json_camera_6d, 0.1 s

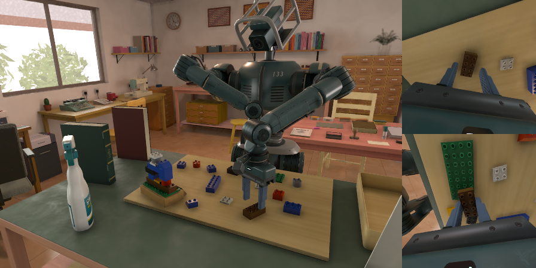R 196 110 1002, 2 96 29, -30 28 -91, 30. L 155 193 763, 3 95 30, -56 -23 79, 50. Base. Camera 474, -3 -96 -29
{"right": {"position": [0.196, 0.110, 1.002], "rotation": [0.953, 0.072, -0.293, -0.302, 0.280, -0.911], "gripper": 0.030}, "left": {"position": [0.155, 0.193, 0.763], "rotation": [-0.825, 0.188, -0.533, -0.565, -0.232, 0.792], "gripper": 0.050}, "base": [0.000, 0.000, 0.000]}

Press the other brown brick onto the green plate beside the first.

{"right": {"position": [0.216, 0.117, 1.005], "rotation": [0.911, 0.107, -0.398, -0.412, 0.270, -0.871], "gripper": 0.000}, "left": {"position": [0.155, 0.193, 0.763], "rotation": [-0.825, 0.188, -0.533, -0.565, -0.232, 0.792], "gripper": 0.050}, "base": [0.000, 0.000, 0.000]}
